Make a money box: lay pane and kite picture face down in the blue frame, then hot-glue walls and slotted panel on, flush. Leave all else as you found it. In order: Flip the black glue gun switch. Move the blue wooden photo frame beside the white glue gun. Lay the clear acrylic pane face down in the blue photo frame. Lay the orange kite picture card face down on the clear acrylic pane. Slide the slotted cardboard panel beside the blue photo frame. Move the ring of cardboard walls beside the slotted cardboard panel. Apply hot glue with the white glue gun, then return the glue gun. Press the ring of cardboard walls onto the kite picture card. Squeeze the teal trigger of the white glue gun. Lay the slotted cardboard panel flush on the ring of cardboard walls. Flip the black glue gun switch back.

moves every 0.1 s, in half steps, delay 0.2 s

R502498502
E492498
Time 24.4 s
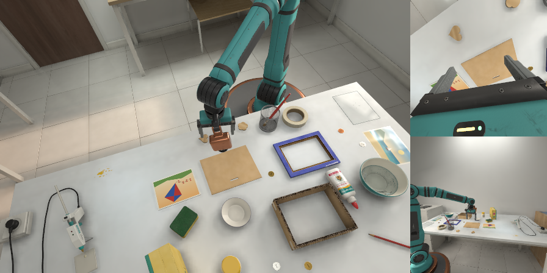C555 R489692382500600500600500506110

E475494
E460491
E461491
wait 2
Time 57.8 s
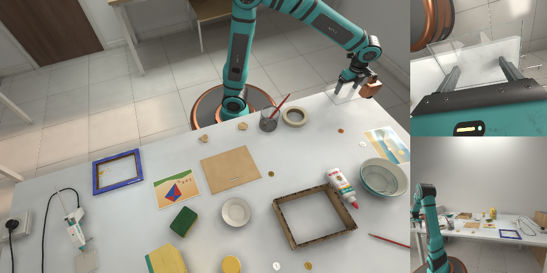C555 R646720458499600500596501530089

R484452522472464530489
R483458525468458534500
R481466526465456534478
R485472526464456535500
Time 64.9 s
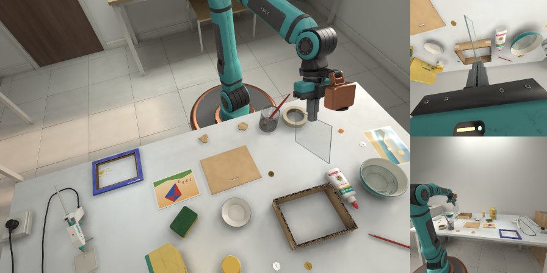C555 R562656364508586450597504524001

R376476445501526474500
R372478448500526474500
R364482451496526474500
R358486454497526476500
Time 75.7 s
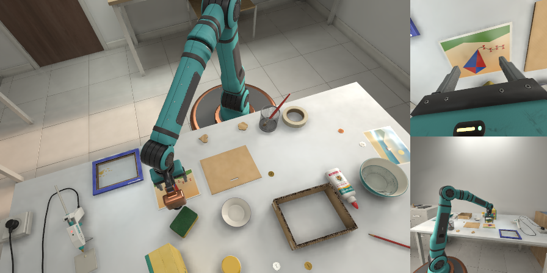C555 R444714339500600500594500533088

R501532503
R501514503
R500504506
R497504522
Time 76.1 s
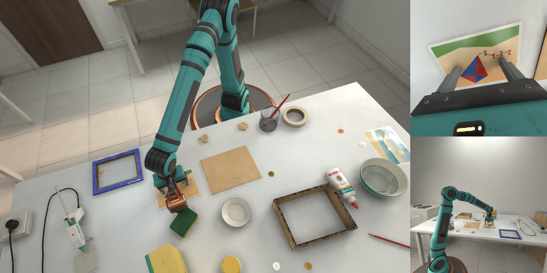C555 R444722339500600500594500533088

R491504545
R483504574500502500500
R476504598
R472504613
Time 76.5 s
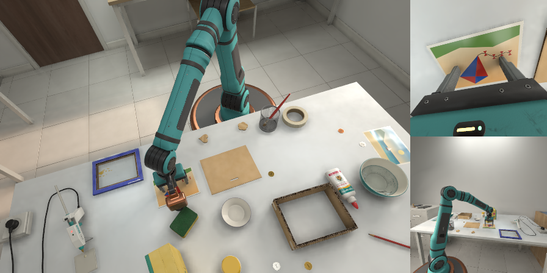C555 R442722344500600499594500533088

R469504621502504501500
R468504624
R467504624
R469504620502502501500
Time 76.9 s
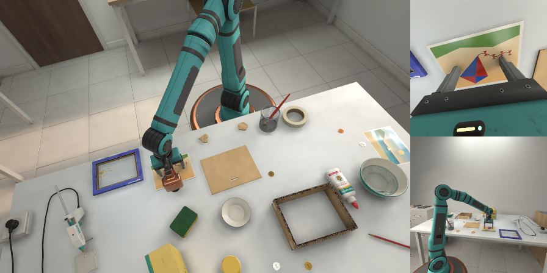C555 R437722364500600499595500531088

R472504613502504501500
R476504595
R482504572
R491504543
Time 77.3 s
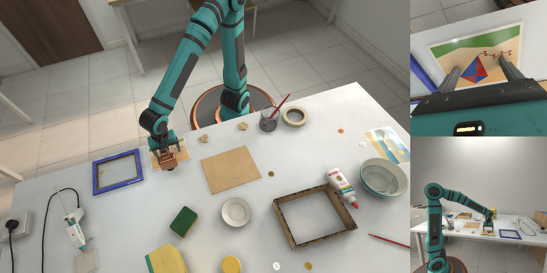C555 R432722383500600499595500530088

hold
hold
hold
R501488504
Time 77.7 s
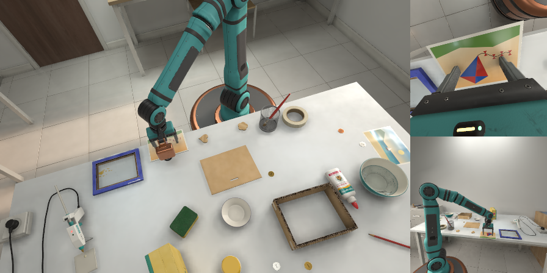C555 R429722392500600500596500529088

R501472504501504498500
R502458507500516494500
R503458511501530490500
R501464513502546484500
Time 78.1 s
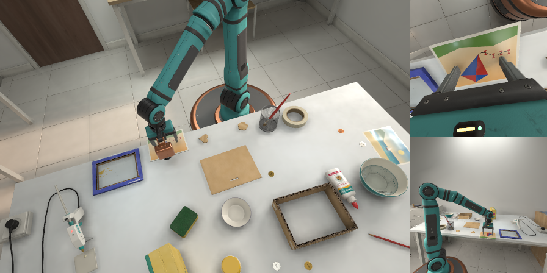C555 R429718393502600500597498525088

R501470515504556480500
R502474516505562478500
R502474516504564476497
R503478516506564475500
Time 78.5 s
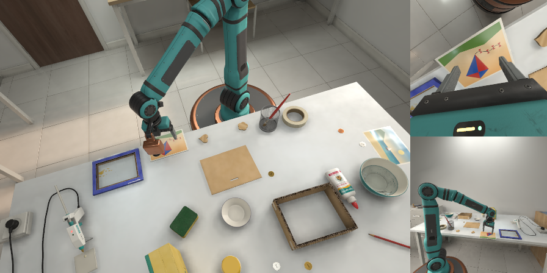C555 R429713395513599499599487491088

R503480516507564476500
R503482516507564477500
R502482514508562474491
R502484515510562473500
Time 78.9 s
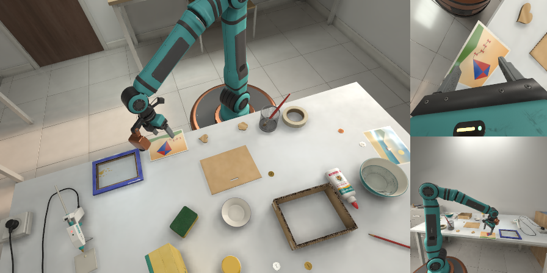C555 R429709398528596494583473451085

R501486514511562471495
R501488516512562472500
R502488514513560472494
R500488514513558471500
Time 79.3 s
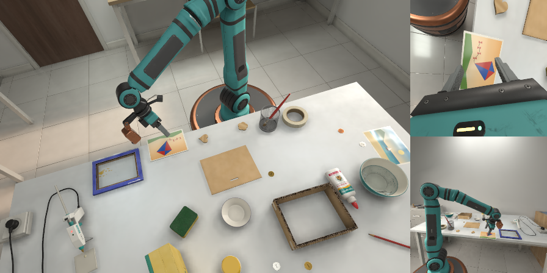C555 R429707400541590486549465420071

R500488513514558469495
R499488515515558467500
R501490515517558467494
R499490514517556465500
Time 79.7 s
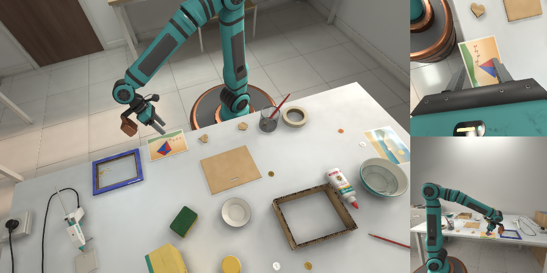C555 R429705403552582476507467406060

R500490512517554463494
R498490512517554463500
R499492513517554462494
R499492513517552460500
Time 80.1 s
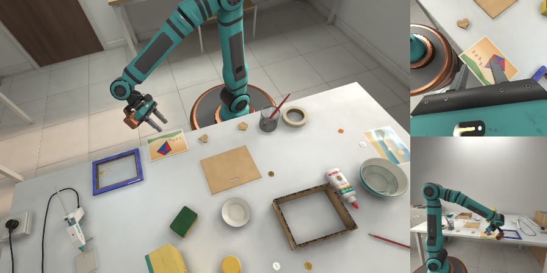C555 R429703405559572464466482408048

R498492514517552458495
R497492514518550456500
R498492514517548455497
R496494514516546454500
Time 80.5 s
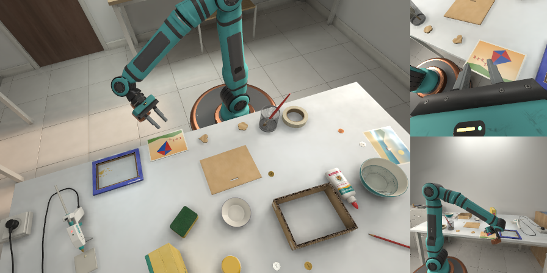C555 R428702407562561450434506425037

R496494513515546453500
R496496515516546450500
R495494514515544449500
R493496515514542447500
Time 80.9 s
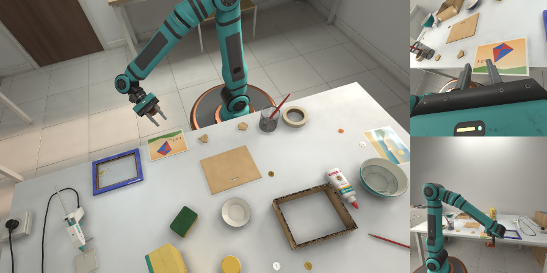C555 R427702409561547436421536450034

R492496514512540448497
R493498515512538446500
R494500515510538444500
R493502515508536444500
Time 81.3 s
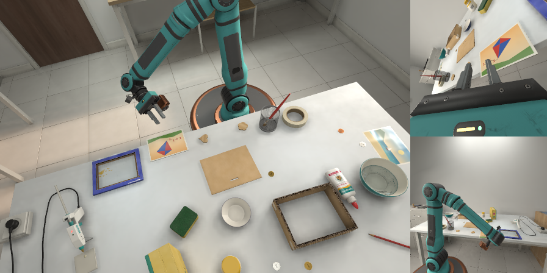C555 R425701412556532424429566476031

R491504516506534441500
R492508517505532440500
R491512517503530440500
R492512515502528444500
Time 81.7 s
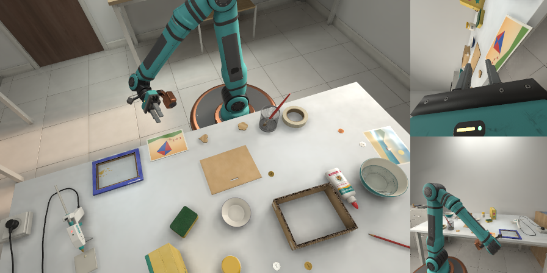C555 R424703415546516413457590494031

R492514515502526446500
R493512513502522454500
R494510512499518464500
R498504506500510480500
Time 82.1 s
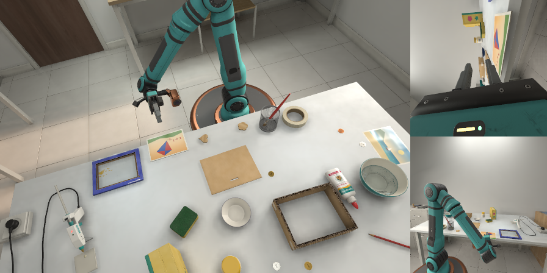C555 R422705417533503406491600500031

R500500504
hold
hold
R502498501
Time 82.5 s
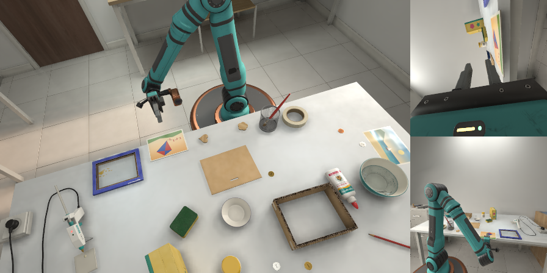C555 R421706418529500404500600500031

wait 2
R503512496
R505528491
R506554484
R509570478
R499568462
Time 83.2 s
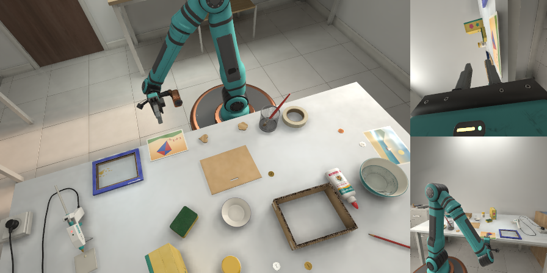C555 R421710417529500404500600500031

R518550452
R519526451
R515508460500500500500
R508498477
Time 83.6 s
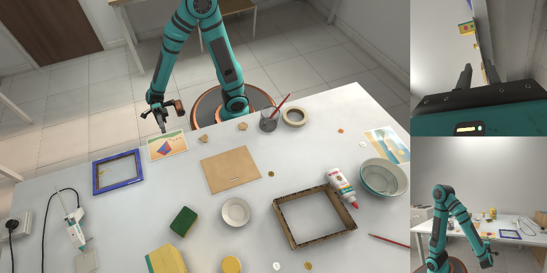C555 R424722409529500404500600500031

R504498491
hold
R502498502500500500469
hold
